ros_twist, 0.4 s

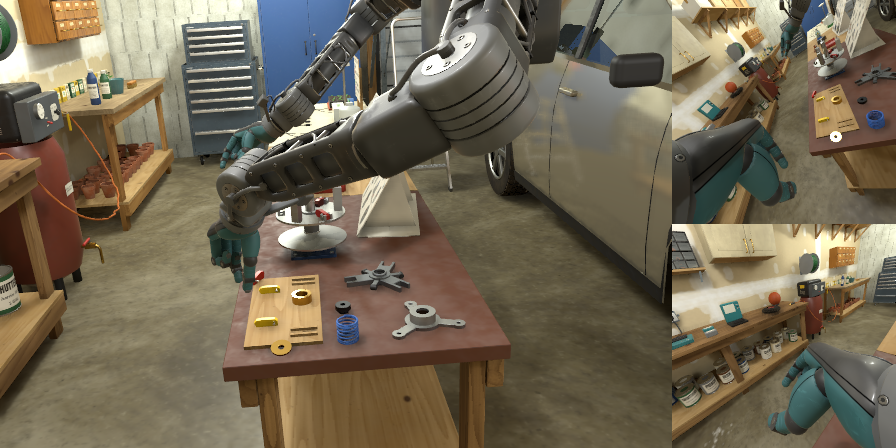R 503 -391 319, 57 35 -74, 53 -85 0, 26, tips 15 18 125, 15 76 126, 6 43 74, -10 41 66. L 434 207 280, 4 -3 -100, -45 89 -4, 11, tips 15 -28 124, 15 -65 126, 6 -43 74, -10 -41 66. Base. Camera 323 1140 704, -5 -94 -34, -100 7 -6

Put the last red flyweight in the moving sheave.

right_twist: {linear: {x: -0.003, y: -0.001, z: -0.017}, angular: {x: -0.03, y: 0.03, z: 0.03}}
right_gripper: {position: 0.024}
right_thumb: {thumb_x: 0.000, thumb_y: 0.010, thumb_z: 0.000}
right_index: {index_x: 0.000, index_y: -0.008, index_z: 0.000}
right_middle: {middle_x: 0.000, middle_y: 0.000, middle_z: 0.000}
right_ring: {ring_x: 0.000, ring_y: 0.000, ring_z: 0.000}
left_twist: {linear: {x: 0.002, y: 0.006, z: 0.001}, angular: {x: -0.02, y: 0.02, z: 0.05}}
left_gripper: {position: 0.011}
left_thumb: {thumb_x: 0.000, thumb_y: 0.000, thumb_z: 0.000}
left_index: {index_x: 0.000, index_y: 0.000, index_z: 0.000}
left_middle: {middle_x: 0.000, middle_y: 0.000, middle_z: 0.000}
left_ring: {ring_x: 0.000, ring_y: 0.000, ring_z: 0.000}
cmd_vel: {linear: {x: 0.000, y: 0.000}, angular: {z: -0.002}}
